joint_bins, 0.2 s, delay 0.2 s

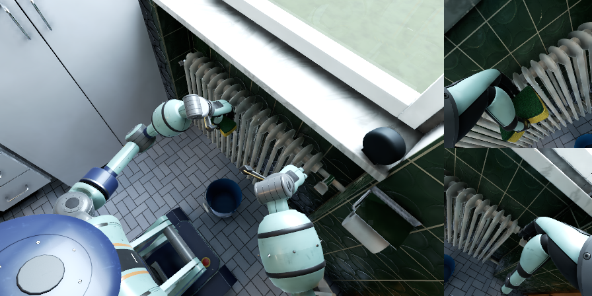R joints 127 36 -99 97 -92 81 -119, 570 -132 853, 0 0 -100, 100 0 0, 96, tips 15 -12 123, 21 106 124, 4 106 125, -13 107 122. L joints 70 29 -34 97 39 -103 34, 638 203 760, 10 0 -99, -99 1 -10, 45, tips 15 -13 125, 21 -73 126, 4 -72 126, -13 -68 122. Torso joints 21. Camera 269 -204 1554, 31 36 -88, 75 -66 0

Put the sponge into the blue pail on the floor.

128 128 128 128 128 128 128 255 128 128 128 128 128 128 128 128 128 128 128 128 108 129 126 138 122 137 137 78 128 128 128 128 128 128 128 128 128 128 128 128 128
